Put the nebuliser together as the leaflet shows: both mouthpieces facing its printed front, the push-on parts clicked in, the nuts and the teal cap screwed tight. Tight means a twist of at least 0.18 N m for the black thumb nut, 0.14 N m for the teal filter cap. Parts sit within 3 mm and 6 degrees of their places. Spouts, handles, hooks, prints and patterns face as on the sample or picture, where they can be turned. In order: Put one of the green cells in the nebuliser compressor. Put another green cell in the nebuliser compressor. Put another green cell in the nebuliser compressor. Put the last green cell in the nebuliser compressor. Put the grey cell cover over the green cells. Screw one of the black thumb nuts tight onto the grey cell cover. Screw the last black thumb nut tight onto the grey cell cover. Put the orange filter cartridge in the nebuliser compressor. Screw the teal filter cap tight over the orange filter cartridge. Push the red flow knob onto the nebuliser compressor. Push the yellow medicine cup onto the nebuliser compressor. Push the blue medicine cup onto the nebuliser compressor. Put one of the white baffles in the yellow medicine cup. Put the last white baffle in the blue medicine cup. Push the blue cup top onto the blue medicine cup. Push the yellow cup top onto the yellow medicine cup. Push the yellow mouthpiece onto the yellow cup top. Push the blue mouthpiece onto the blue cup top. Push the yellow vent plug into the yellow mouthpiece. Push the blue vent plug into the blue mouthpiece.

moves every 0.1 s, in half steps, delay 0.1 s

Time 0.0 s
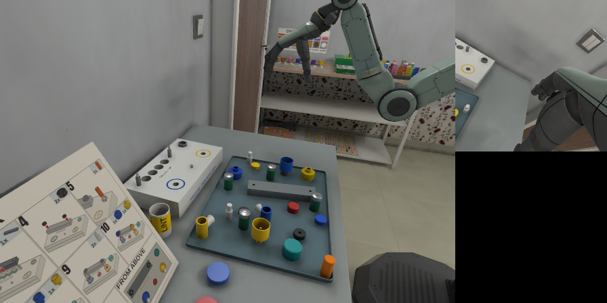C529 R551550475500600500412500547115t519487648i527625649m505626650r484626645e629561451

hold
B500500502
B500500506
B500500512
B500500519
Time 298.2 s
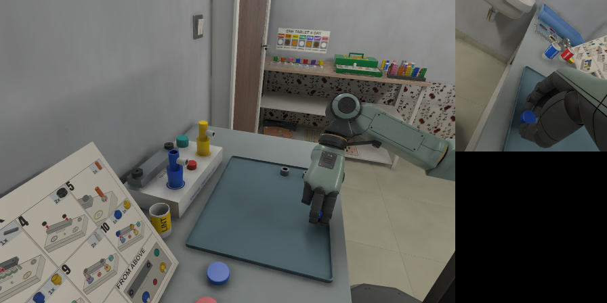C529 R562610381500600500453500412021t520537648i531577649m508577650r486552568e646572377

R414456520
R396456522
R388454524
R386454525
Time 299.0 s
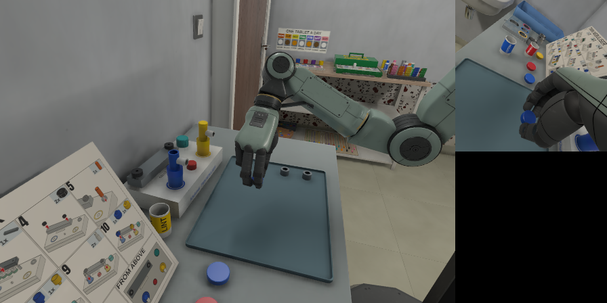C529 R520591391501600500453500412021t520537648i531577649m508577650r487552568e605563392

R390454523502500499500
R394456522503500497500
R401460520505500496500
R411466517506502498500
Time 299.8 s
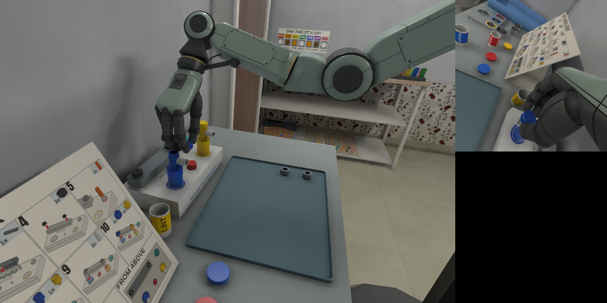C529 R476574400508600504453507412021t520537648i531577649m508577649r487552568e561524403

R468516506506500498500
R484524503505500496500
R494516502
hold
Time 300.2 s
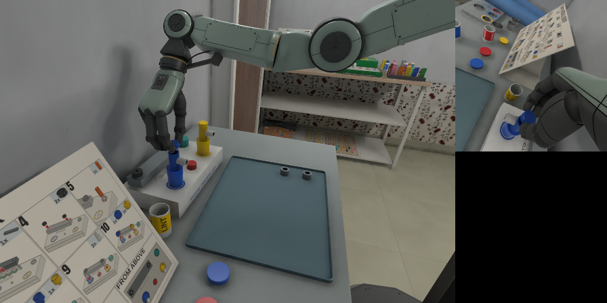C529 R470576401511599508454512412021t520537648i531577649m508577649r487552568e556515403

hold
hold
R502504499
R502508499
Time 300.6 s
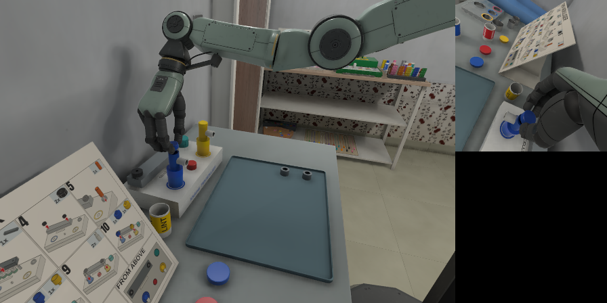C529 R470576401510599508453512412021t520537648i531577649m508577649r487552568e556515403

R502510499
R500508500
R499504498
R497500499
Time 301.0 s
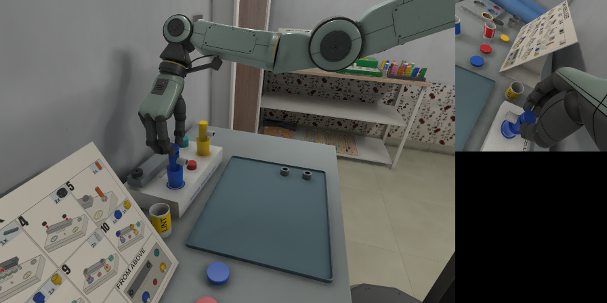C529 R470578401510599508453512412021t520537648i531577649m508577649r487552568e557516403

R499500498499500503500
R499500498497500503500
R501502502494500508500
R503502503493500511500
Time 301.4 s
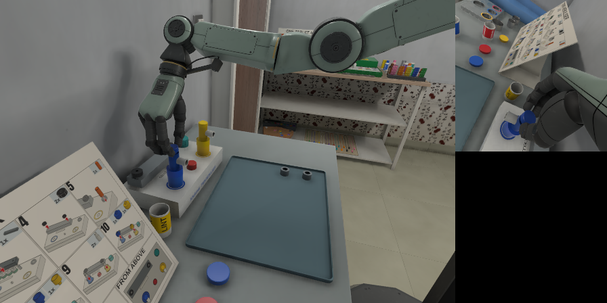C529 R470578400509599507453510412021t520537648i531577649m508577649r487552568e557517403

R505506503491500513500
R505508503490500514500
R505510503491500511500
R503508503
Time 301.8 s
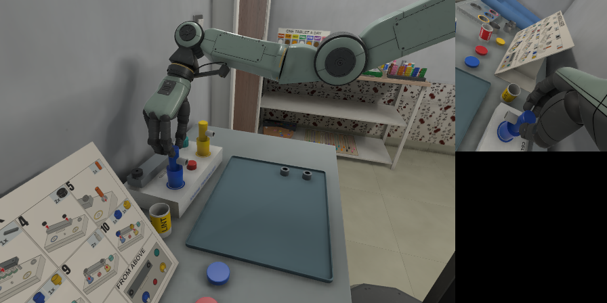C529 R470579401499600499453499412021t520537648i531577649m508577649r487552568e563526404

R501508502499500503500
R500508500
hold
hold
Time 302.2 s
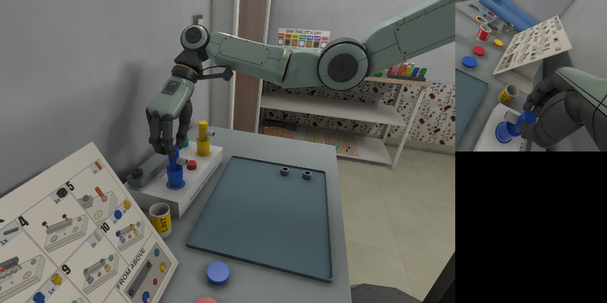C529 R470580401496600498453496412021t520537648i531577649m508577649r487552568e564527405

R500504500t500505499i500498499m500497499
R500500500t500499500i500499500m500499500
R500500500499498498500i500501500m500501500
hold
Rt500499500i500501500m500501500
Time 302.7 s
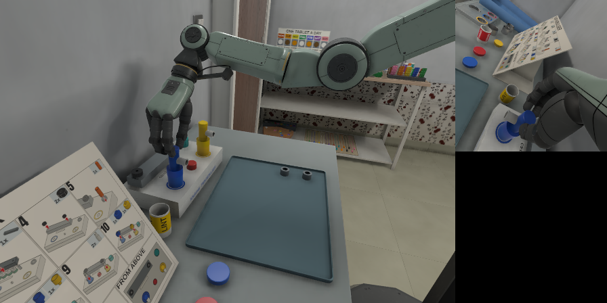C529 R470579401497600498454496411024t520535648i531578649m508578650r487552568e563526405

R500500500502502499500i500502500m500501500
R499496498t500495500i500506500m500505500r500500501
R499490498501502497500t500494500i500507500m500507500r500498505
R500482500501500497500i500504500m500505500r500497508
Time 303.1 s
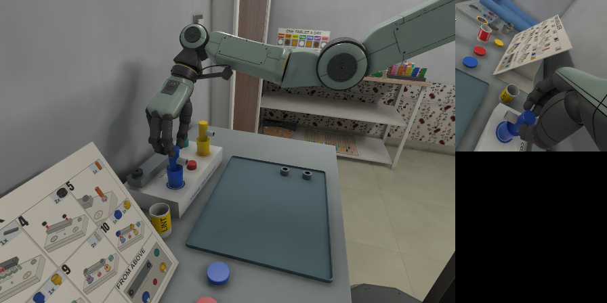C529 R471579401497600499453498412030t520533648i531582649m508581650r487552568e563526404

R500478500501500497500i500500501m500501500r500497508
R501480502501500497500t500498500r500499506
R502484506501500497500i500499500r500500504
R507492517
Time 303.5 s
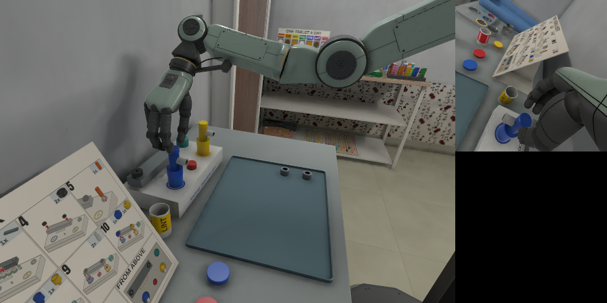C529 R471575401499600499452499412036t520529648i531584650m508584650r487548577e563525405

R514498525
R514500525
R510498520
R505498511
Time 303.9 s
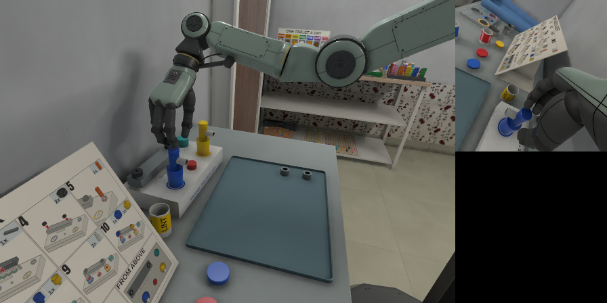C529 R473574406500600500452500412037t520528648i531584650m508584650r487549579e564526407

hold
hold
R499506498
R501512497
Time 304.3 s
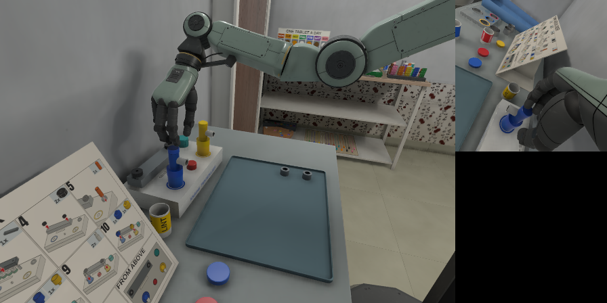C529 R473574407500600500452500412037t520528648i531584650m508584650r487549579e564526407

R502516499
R500514500
R500518500
R500526500
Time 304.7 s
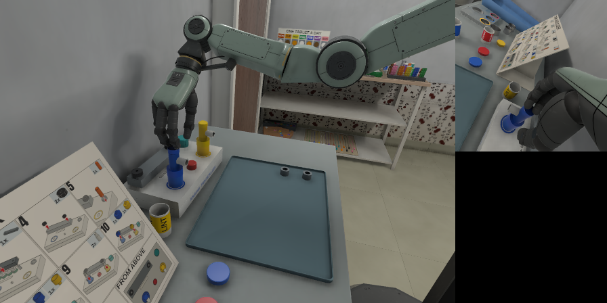C529 R474576406499600499453499412036t520528648i531583649m508583649r487549579e564526407

R501532502m500501501
R501538502i500502501m500502501
R501540502i500503502m500503502
R501544504
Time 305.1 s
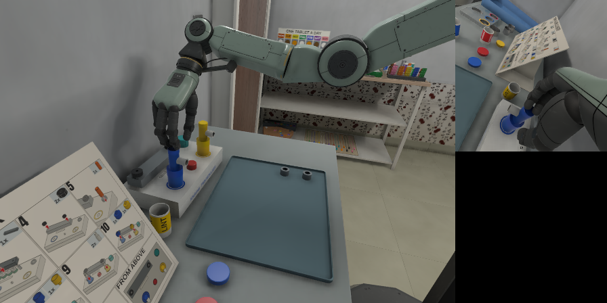C529 R474576406498600498453497412035t520528648i531582649m508582649r487549579e564526408

Ri500504502m500504502
R501546502m500504502
R499546503506500494500i500505502m500505502
R501538502
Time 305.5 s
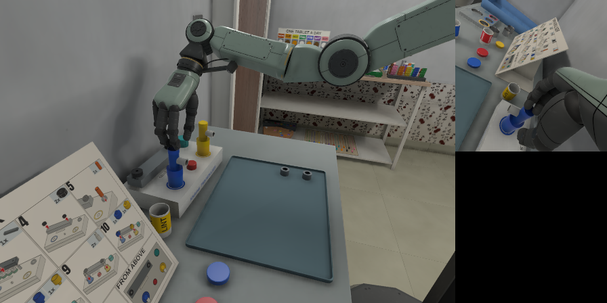C529 R474576406497600497453496412035t520528648i531582649m508582649r487549579e564525408

R502508506
R502480508i500505502m500505502
R501476504m500503502
R502482499i500499500m500498500
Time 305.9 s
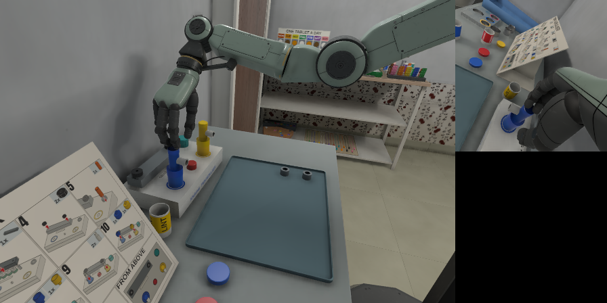C529 R474574408500600499453499412041t520528648i531587651m508588651r487549579e564526408

R504492499i500497499m500497499
Rm500497498
R498500501t500499500i500499499m500500499
R498488501t500495500i500504499m500504499
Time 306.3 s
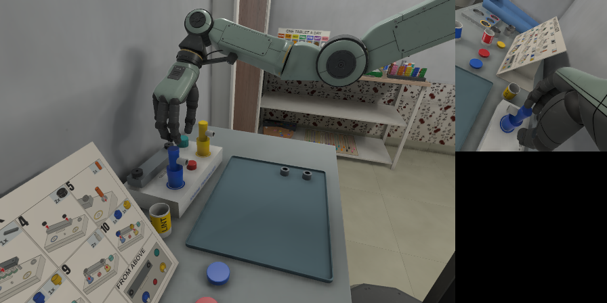C529 R474572408500600500453500412038t520528648i531585651m508585650r487549579e564526408

R502470499t500494500i500506499m500506500
R508454500i500505500
R514450498
R522454497
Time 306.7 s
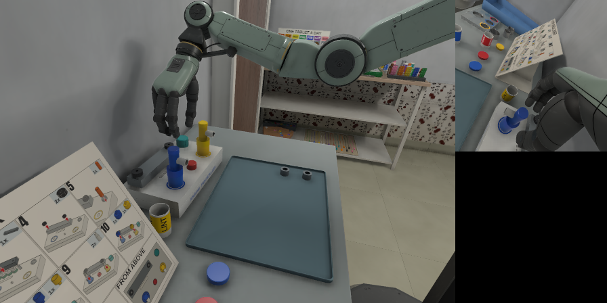C529 R475567408500600500453500412048t520523648i531590650m508590650r487549579e564525408

R530464497
R528482496
R522502497
hold
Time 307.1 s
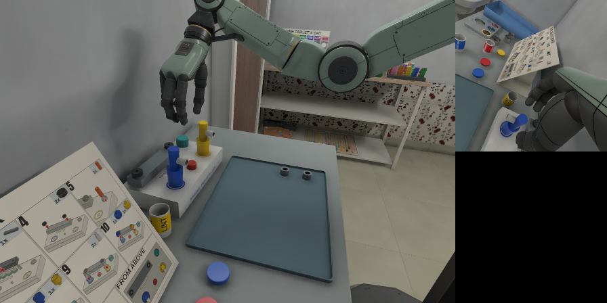C529 R481559407499600500453500412050t520522648i531591650m508591650r487549579e567530407

hold
hold
hold
hold
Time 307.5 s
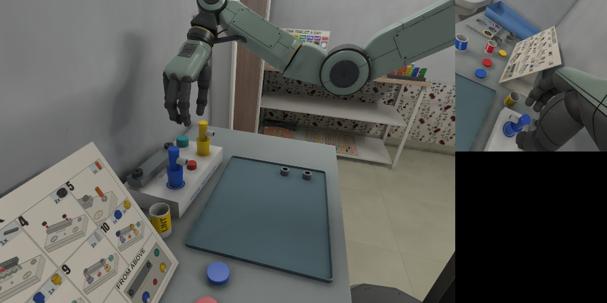C529 R481560407500600500453500412050t520522648i531591650m508591650r487549579e567530407

hold
hold
hold
hold
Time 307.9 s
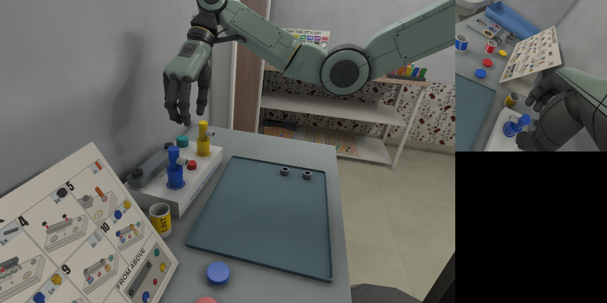C529 R481560407500600500453500412050t520522648i531591650m508591650r487549579e567530407

hold
hold
hold
hold
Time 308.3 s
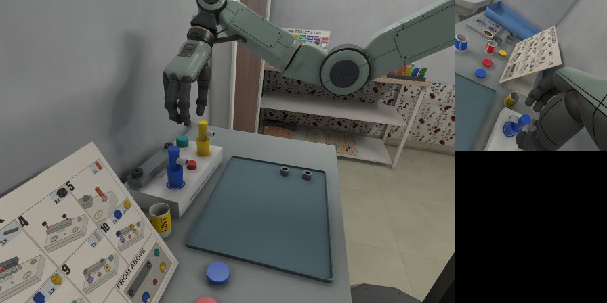C529 R481560407500600500453500412050t520522648i531591650m508591650r487549579e567530407

done
